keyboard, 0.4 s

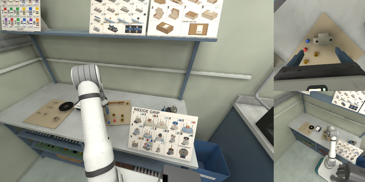R -279 657 639, 1 100 -1, -75 1 66, 102. Base. Head -77 36. Camera 780, 0 58 81, 100 0 0

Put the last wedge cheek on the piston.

> a24 f26 s4 q2
